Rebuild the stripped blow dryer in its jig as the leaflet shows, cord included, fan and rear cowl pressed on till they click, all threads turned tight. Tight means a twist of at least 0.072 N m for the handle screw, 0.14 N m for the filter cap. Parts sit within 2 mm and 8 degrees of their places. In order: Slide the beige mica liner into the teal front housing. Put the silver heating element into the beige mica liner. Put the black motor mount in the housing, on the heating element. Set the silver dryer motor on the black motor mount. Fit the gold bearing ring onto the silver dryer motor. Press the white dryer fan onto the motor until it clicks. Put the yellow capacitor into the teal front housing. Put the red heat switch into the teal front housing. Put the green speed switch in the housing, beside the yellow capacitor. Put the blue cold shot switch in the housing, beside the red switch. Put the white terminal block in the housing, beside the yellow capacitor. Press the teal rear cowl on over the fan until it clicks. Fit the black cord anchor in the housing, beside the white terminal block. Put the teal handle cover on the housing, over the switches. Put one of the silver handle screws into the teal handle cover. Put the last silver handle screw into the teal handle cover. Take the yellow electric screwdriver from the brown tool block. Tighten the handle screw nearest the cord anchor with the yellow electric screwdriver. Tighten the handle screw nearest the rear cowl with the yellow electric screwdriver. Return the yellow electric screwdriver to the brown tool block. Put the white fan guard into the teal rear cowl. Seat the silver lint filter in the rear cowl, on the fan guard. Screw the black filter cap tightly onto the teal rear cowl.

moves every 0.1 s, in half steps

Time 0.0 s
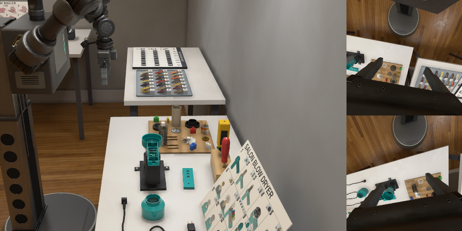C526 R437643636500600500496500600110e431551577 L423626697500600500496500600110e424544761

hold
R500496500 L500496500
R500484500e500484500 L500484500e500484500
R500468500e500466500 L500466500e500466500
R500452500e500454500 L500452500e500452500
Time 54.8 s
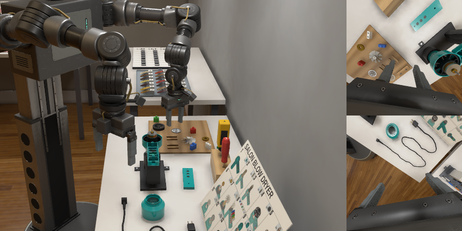C526 R466642483500600500580500440110e414562518 L510686623500600500421500438049e521587673

L580530586500492500500e518512587
L582532587500492500500
L582532587500494500500
L581532586499494498500
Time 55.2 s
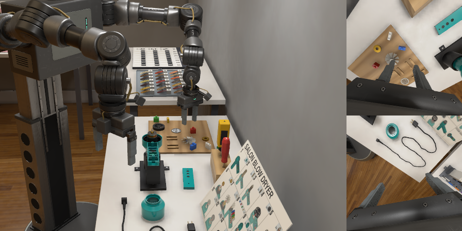C526 R466642483500600500580500440110e414561518 L526692640499600500425500434049e523589689

L579532584499494498500
L579534584499492498500
L574544578502492499500
L564564566
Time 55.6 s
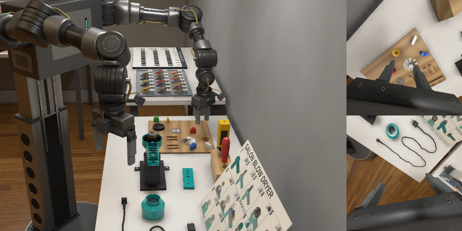C526 R466642483500600500580500440110e414561518 L541700656500600500428500431049e523593702

L545578548500496500500
L524576525
L506554506
L500530500
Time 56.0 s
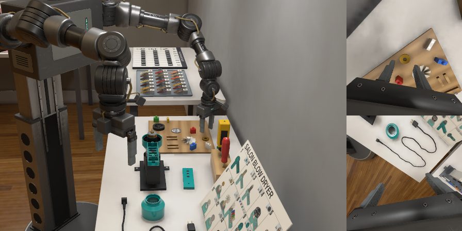C526 R466642483500600500580500440110e413561518 L545713661499600500429500430049e522603701

L499512498
hold
hold
L500500500
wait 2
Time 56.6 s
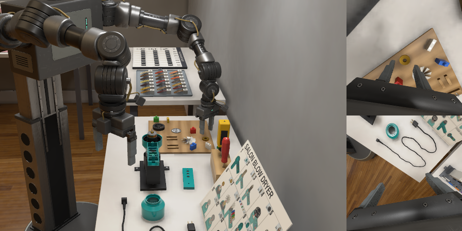C526 R466642483500600500580500440110e414561518 L545714661500600500429500430049e522604701

L500518500500500500495e500506487
L499536498
L499546498
L499540498
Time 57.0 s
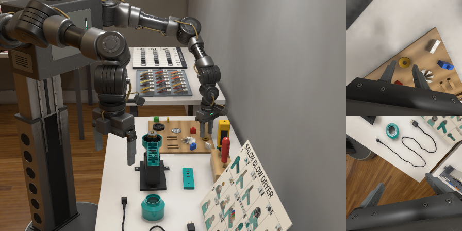C526 R466642483500600500580500440110e414561518 L545720661500600500429500430044e522607698

L499528498
L498514501
hold
hold
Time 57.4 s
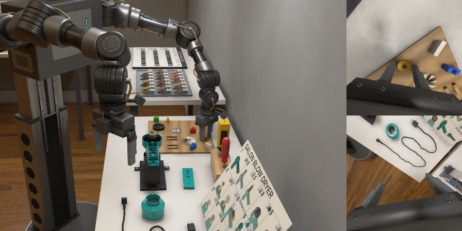C526 R466642483500600500580500440110e414561518 L545724661500600500429500430044e521610697

hold
L500500500500500500493
hold
L500500500
L499500498500500500493
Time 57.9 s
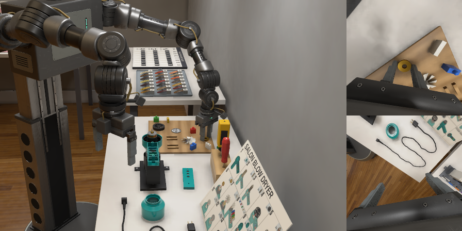C526 R466642483500600500580500440110e414561518 L545724661500600500429500430037e521610697

hold
L500500500500500500493
hold
hold
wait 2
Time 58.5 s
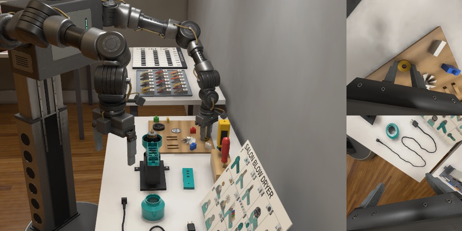C526 R466642483500600500580500440110e414561518 L545724660500600500429500430033e521610696

L490478491
L479458478
L459442455
L441442441
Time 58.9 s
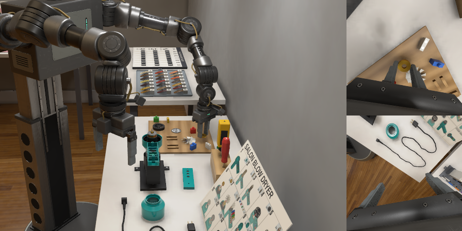C526 R466642483500600500580500440110e414562518 L540716655500600500429500430033e522605697

L430442427
L429442426
L429444426500498500500
L429442426
